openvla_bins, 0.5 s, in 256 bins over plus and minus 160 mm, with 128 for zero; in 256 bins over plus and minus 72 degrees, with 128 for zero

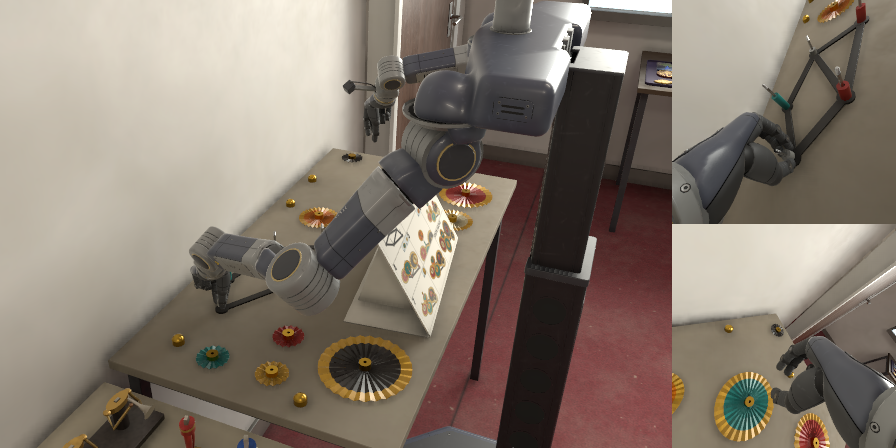R 103 -250 1878, 0 87 50, -17 -49 85, 27, tips 15 26 124, 24 68 125, 6 68 125, -10 40 66, -21 39 59. L -256 170 1508, 0 86 50, 28 48 -83, 9, tips 16 -34 124, 24 -58 125, 6 -58 125, -10 -43 56, -22 -42 51. Base. Camera 1735, 0 -86 -50

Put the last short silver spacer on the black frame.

128 128 128 128 128 128 73 128 128 128 128 128 128 128 128 128 128 128 128 128 128 128 128 134 131 128 128 128 0 128 128 128 128 128 128 128 128 128 128 128 128 128 128 128 128 128 128
